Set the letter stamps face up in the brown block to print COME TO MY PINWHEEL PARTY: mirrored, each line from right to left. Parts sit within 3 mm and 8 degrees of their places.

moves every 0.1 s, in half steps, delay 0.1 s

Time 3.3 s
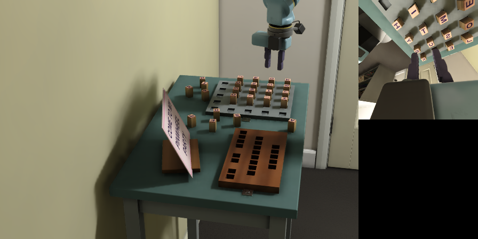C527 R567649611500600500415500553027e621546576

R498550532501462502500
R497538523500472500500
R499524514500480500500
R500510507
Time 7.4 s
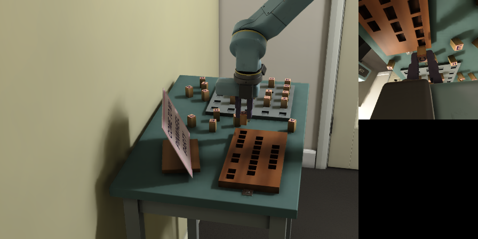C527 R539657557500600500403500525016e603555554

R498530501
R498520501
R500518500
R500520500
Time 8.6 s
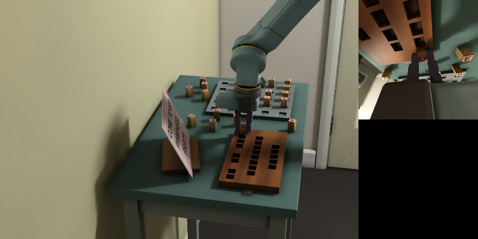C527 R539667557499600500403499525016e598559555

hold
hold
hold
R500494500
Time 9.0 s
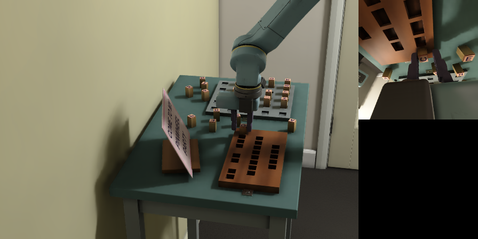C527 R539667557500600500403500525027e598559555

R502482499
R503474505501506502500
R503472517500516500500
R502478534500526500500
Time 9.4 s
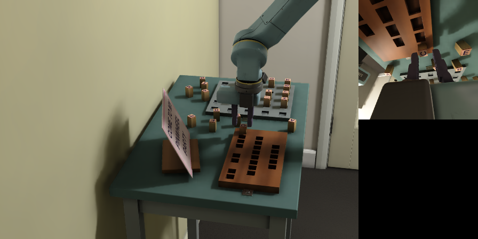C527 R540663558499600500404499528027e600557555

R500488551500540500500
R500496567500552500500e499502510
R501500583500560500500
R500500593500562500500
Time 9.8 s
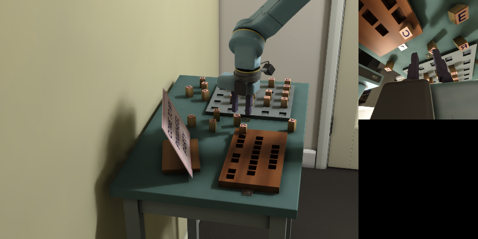C527 R540660570500600500418499558027e601556557

R499500600500564500500
R500500602500564500500
R500500602500564500500
R500500605500566500500
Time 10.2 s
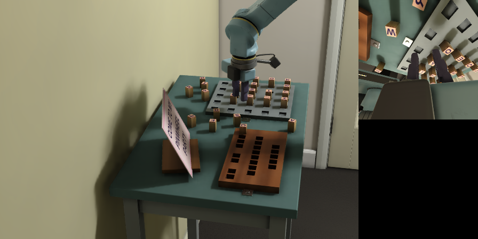C527 R540660592500600500455499589027e599558563

R499502600500562500500
R500500593500560500500
R499500584500558500500
R498500567500550500500
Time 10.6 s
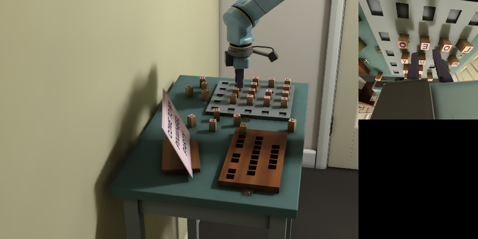C527 R540660611500600500495500600027e596564571

R498500548500536500500
R499502529500524500500
R499502514
R500502504502502499500
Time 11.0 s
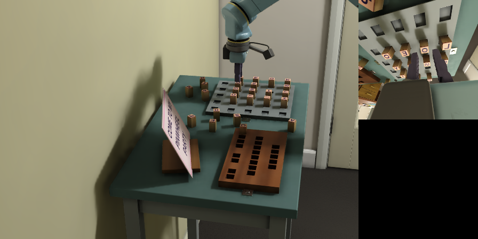C527 R540660622500600500525500597027e594568575

hold
R501500497500500500500
R500500500
hold
R500508500
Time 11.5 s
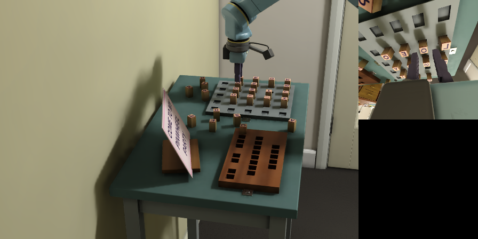C527 R540661622500600501525499597027e594568576

R502518499
R501526502
R499526503e488514500
R499518503500500500484
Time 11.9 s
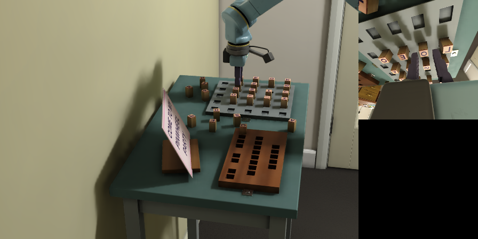C527 R540664623500600501525499597027e593570576

R501508502
R502502503
hold
hold
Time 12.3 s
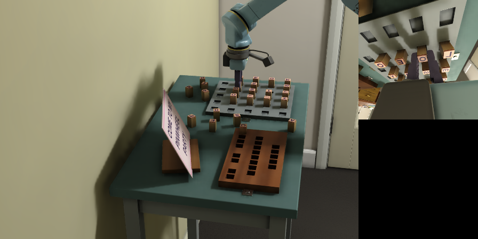C527 R540666623500600501525499597017e591571576

hold
R500500500500500500490
hold
hold
R500486500
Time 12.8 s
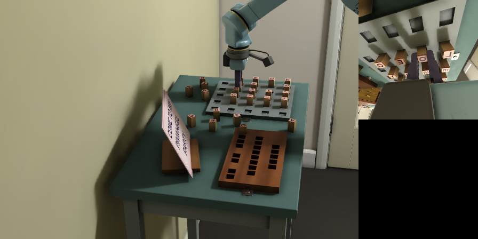C527 R540666623500600501525499597016e591571576

R500470500
R500460496500498500500
R499460487500492500500
R499464470500482500500
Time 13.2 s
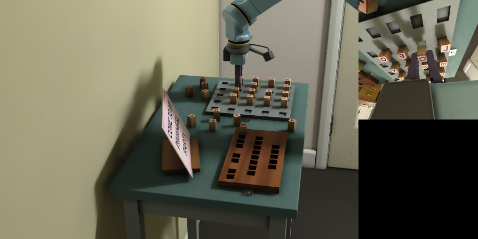C527 R540661623500600501525499597016e593569575

R500474453500472500500
R498488434499460498500
R499496419499450498500
R499500408500442500500
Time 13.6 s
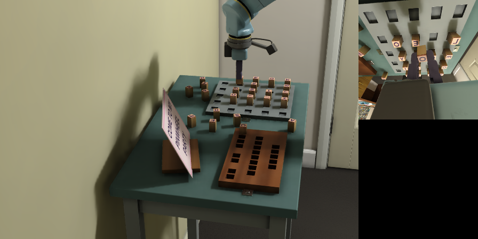C527 R540656615500600501509499600016e597563571

R499500401500438500500
R498502394500436500500
R496500395500436500500
R497500397499436498500
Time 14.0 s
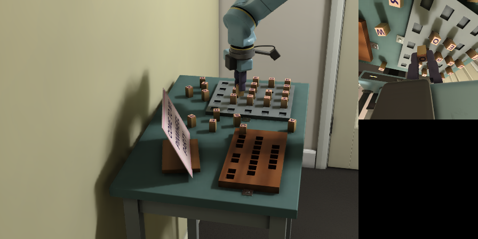C527 R539656592500600501460499591016e600558563

R498500399499436498500
R496500400498436501500e506490464
R497500404498438501500e505494465
R497500416500446500500e501498474
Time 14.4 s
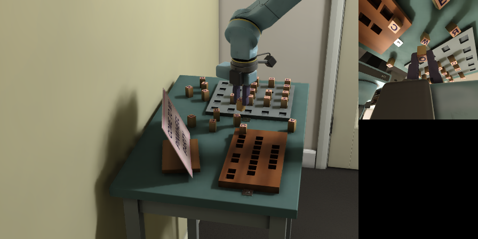C527 R538655570500600500421500562016e602555556

R497500432499456498500
R499502447499466498500
R499506463500476500500
R499508482500488500500
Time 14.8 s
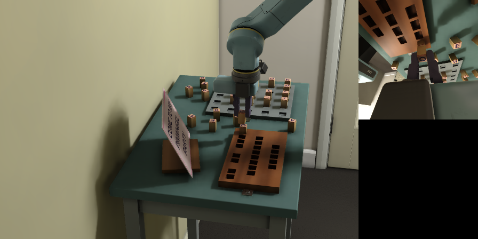C527 R538656554501600500405501531016e602555551

R500510493500496500500
hold
R499502498
hold
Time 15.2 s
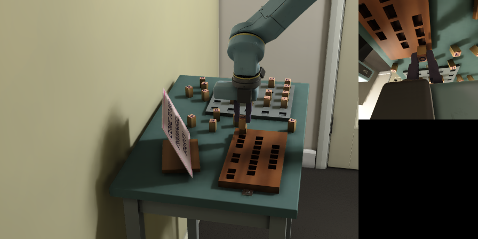C527 R538657551501600501403501525016e601555551

hold
R500514500
R500530500
R500532500
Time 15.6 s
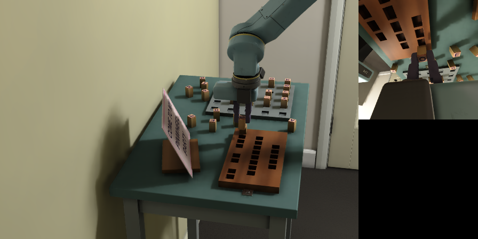C527 R537658551501600501403501525016e601556551

R500522500
R500518500
R500520500
R498528501
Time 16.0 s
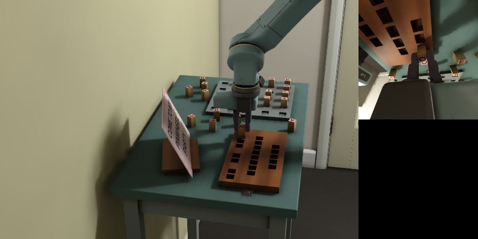C527 R537664551501600500403501525016e598558551

R500536500
R500520500
R503502501
R503500501
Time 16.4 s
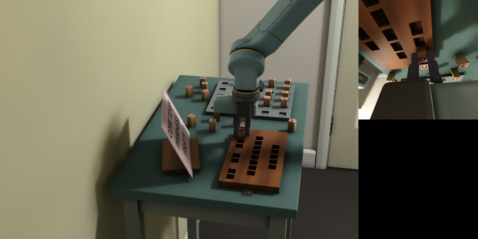C527 R537667551500600501403500525016e597560551

hold
hold
R502500499501500497511
hold
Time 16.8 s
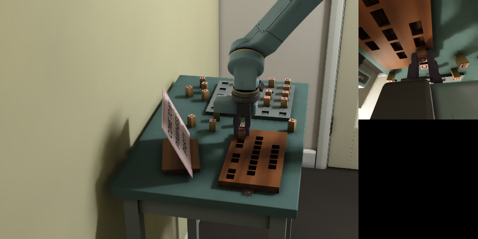C527 R537667551500600501403500525016e597559551

hold
hold
R501494502
R504482500
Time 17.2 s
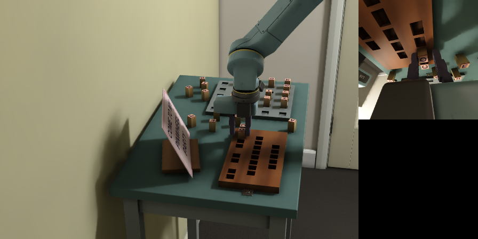C527 R538667551501600501403501525027e597560551

R505474501
R503472505
R503476517
R508486533
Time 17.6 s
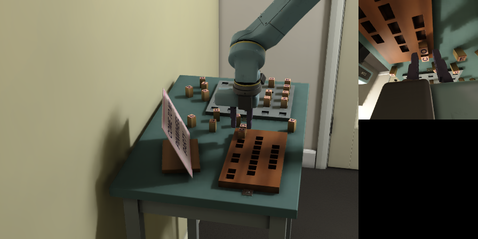C527 R538662552501600501403501525027e599557551

R513498553
R516500570
R519500582
R521500597
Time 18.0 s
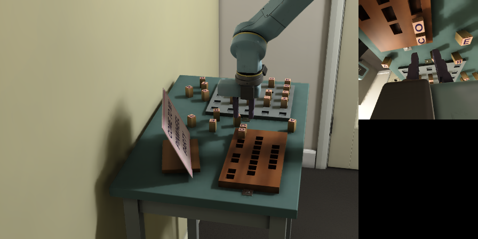C527 R541660564501600501403501525027e602555557

R524500602498500501500
R525500604
R524500602501500502500
R522502599e510504545
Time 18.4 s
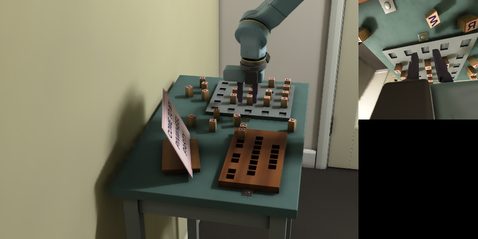C527 R547660587501600500403501525027e605555569

R521500594e509506543
R518500580e509506539
R515500564e508506533
R510500545e506506522
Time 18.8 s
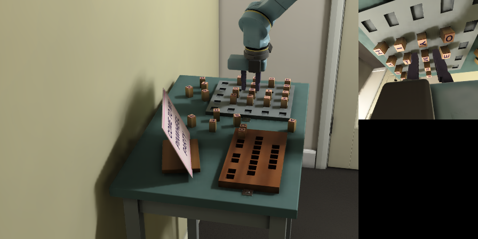C527 R551660604500600501403500525027e607556578

R505500527e504504514
R503502512e500502507
Re499500503
R500502500
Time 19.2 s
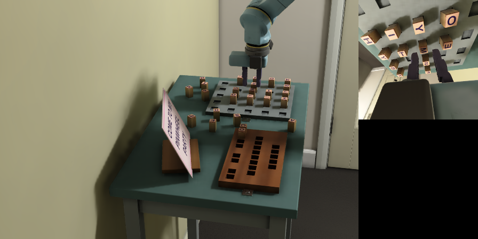C527 R552660611500600501403500525027e608557582

hold
hold
R500512500
R500524500
R498528501498500501500
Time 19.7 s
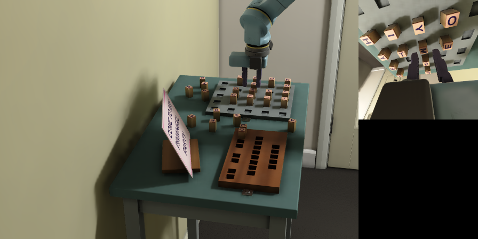C527 R552661611500600501403500525027e608557582

R498522501498500501484
R498514501
R496506500
hold
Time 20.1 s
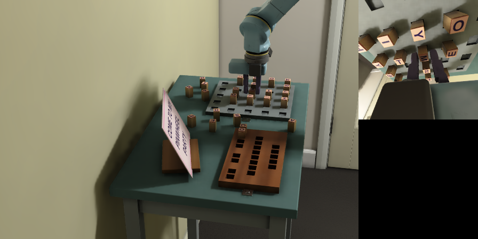C527 R552666611500600500403500525018e606560584

hold
hold
R500500500500500500490
hold
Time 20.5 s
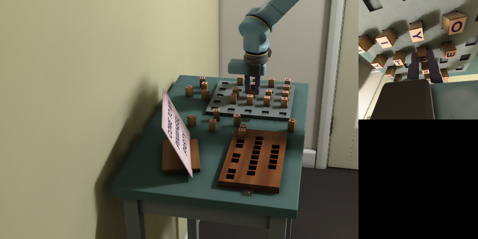C527 R551666611500600500403500525016e605560584

hold
R500486500
R502470499
R500460493
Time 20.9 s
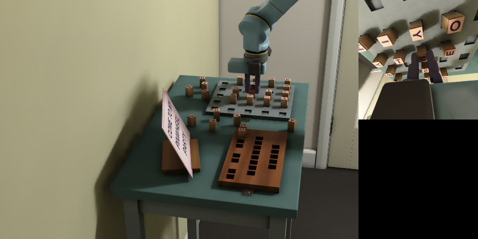C527 R551664611500600500403500525016e606560584

R495460484
R489466467
R488476449
R484488426
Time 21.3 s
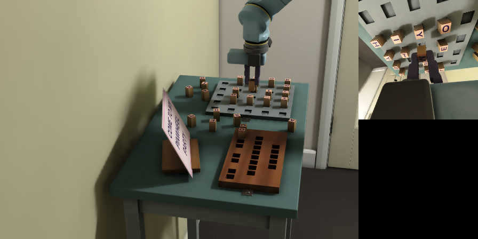C527 R550657606500600500403500525016e609556580

R479496410
R477500402e485494444
R477500399
R477500395
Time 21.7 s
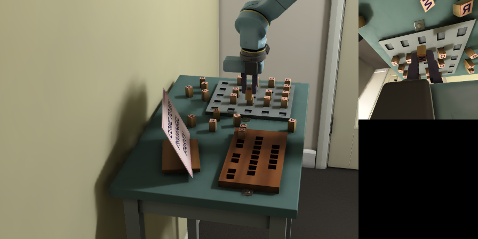C527 R546656586500600500403500525016e607553570

R475500396
R476500398499500498500
R477500402
R478500408
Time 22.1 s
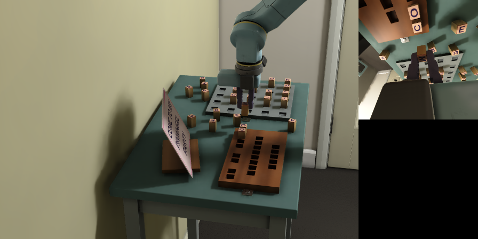C527 R540656564501600500403501525016e604553559

R481500421
R487502438
R491506457
R494508478
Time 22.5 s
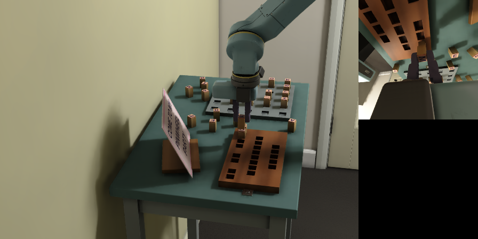C527 R537656548501600500403501525016e601555551

R497508490
R499506498
hold
hold
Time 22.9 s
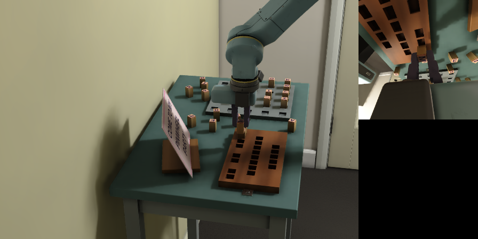C527 R536657546501600500403501525016e600556549

hold
R500514500
R500530500
R500530500
R500522500
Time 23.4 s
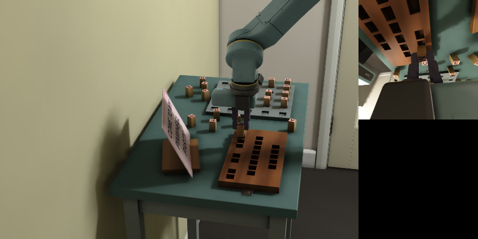C527 R536661546501600500403501525016e599558549

R500518500
R500520500
R501528502
R500534500
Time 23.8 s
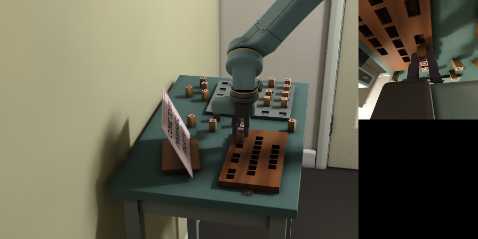C527 R536665546501600499403501525016e597559549

R500516500
R502502499
R503500501501500497500
hold
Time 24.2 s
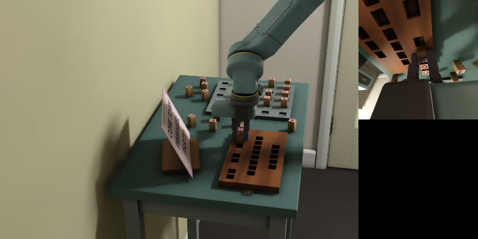C527 R536667546500600500403500525016e596560549

hold
R500500500500500500511
hold
hold
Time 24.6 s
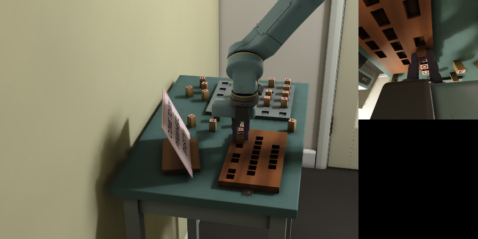C527 R536667546500600500403501525016e596560549

hold
R500498500
R503488501
R504478500
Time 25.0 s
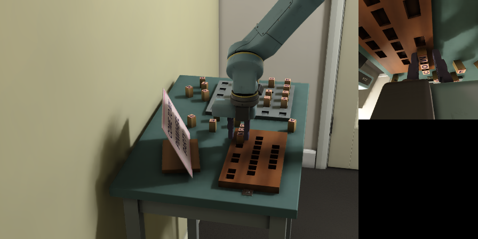C527 R536666546501600500403501525027e596560549

R505472504
R503472512
R501482532
R501492553
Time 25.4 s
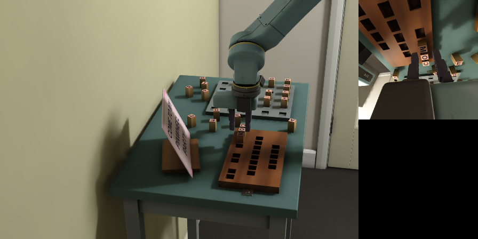C527 R537661547501600500403501525027e599557550

R503500575
R506500592e503502540
R506500604
R505500606
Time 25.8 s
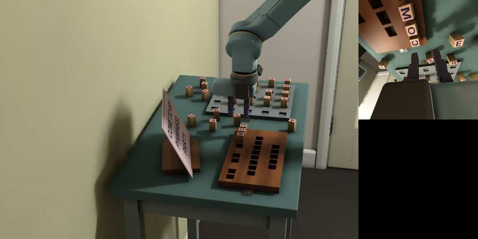C527 R538660565501600500403501525027e600557557

R505500606
R506500608
R506500608501500502500
R505500606
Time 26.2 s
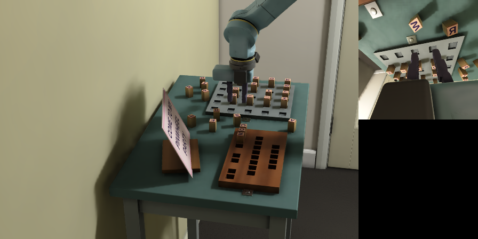C527 R539660586501600500403501525027e601558569

R503502596
R503500587
R503500568
R504500549
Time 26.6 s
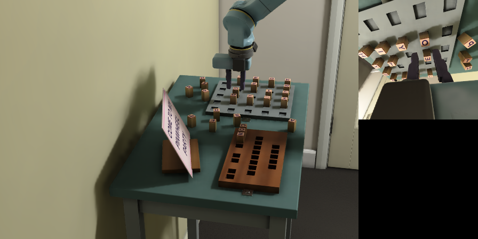C527 R540660609500600500403500525027e602562581

R501502525
R499502510
R499502503
hold
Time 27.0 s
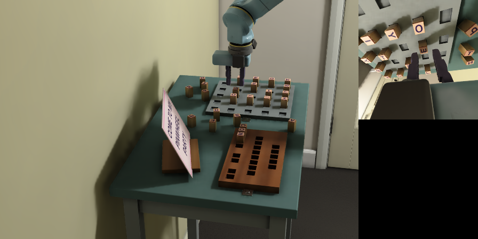C527 R541660614500600500403500525027e602564584

hold
hold
R499512498
R499524498
R499528498
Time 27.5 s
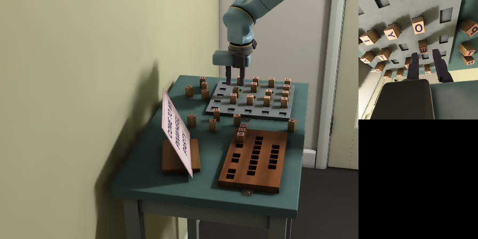C527 R541661614500600500403500525027e602564585

R498522501500500500484
R498514501
R498506501
R498500501
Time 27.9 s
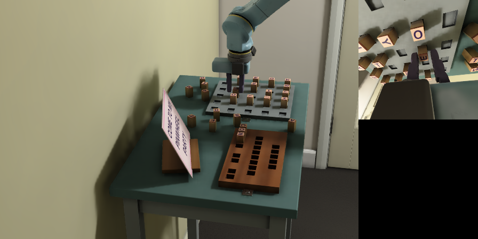C527 R540666614500600500403500525024e600567586

hold
hold
hold
R499500498500500500490
hold
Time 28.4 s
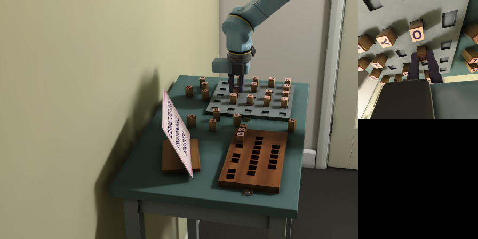C527 R540666614500600500403500525016e600567586

R500500500
hold
hold
R500486500
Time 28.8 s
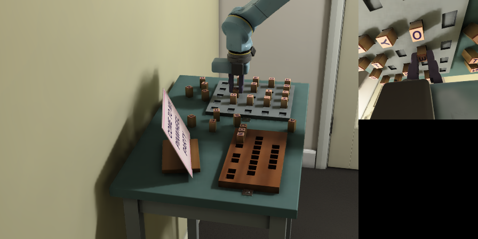C527 R540666614500600500403500525016e600567586

R499470498
R500460493
R499460487
R497466472
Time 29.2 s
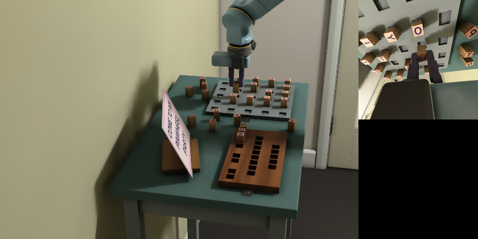C527 R540660613500600500403500525016e601564584

R497476455
R495486433
R495496417
R495500405e495484445
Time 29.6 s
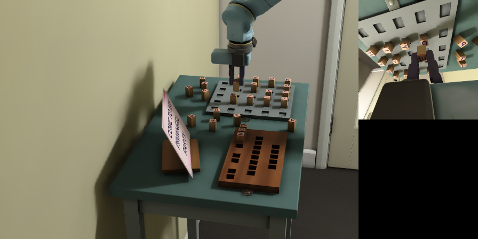C527 R539655601500600500403500525016e603560579

R494500399
R492500393
R493500395
R493500395
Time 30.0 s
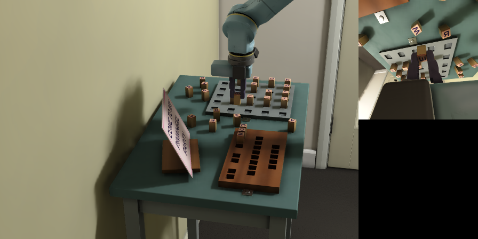C527 R537655579500600500403500525016e602557567

R494500396
R494500396
R495500401
R495500413
